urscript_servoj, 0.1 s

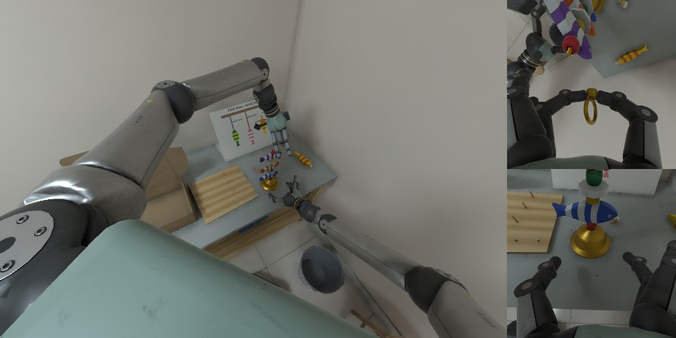R joints 41 21 -88 72 3 -8 135, 599 84 57, 55 68 -49, 81 -57 11, 96, tips 0 -58 145, 23 103 128, 0 57 147, -23 103 128. L joints 86 26 -86 57 -71 17 -44, 694 116 300, 8 -46 -89, 97 22 -3, 11, tips 0 15 129, 23 -90 138, 0 -13 131, -23 -91 138. Torso joints 849. Base. Head 23 52. Camera 126 30 809, 57 24 -79, 39 -92 0
servoj([0.7137, 0.3716, -1.5301, 1.2587, 0.0561, -0.1367, 2.3496]) # right
rq_move(60) # right
set_thumb([0.000, -0.058, 0.145]) # right
set_index([0.023, 0.103, 0.128]) # right
set_middle([0.000, 0.057, 0.147]) # right
set_ring([-0.023, 0.103, 0.128]) # right
servoj([1.5045, 0.4492, -1.5016, 0.9960, -1.2468, 0.2906, -0.7600]) # left
rq_move(233) # left
set_thumb([0.000, 0.015, 0.129]) # left
set_index([0.023, -0.090, 0.138]) # left
set_middle([0.000, -0.013, 0.131]) # left
set_ring([-0.023, -0.091, 0.138]) # left
set_torso([0.849])
set_base([0.000, 0.000, 0.0000])
set_head([0.3986, 0.9006])

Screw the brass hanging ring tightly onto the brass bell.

servoj([0.7166, 0.3216, -1.5236, 1.1890, 0.0486, -0.1169, 2.3486]) # right
rq_move(61) # right
servoj([1.5046, 0.4490, -1.5021, 0.9941, -1.2469, 0.2917, -0.7614]) # left
rq_move(255) # left
set_thumb([0.000, 0.013, 0.128]) # left
set_index([0.023, -0.090, 0.139]) # left
set_middle([0.000, -0.009, 0.129]) # left
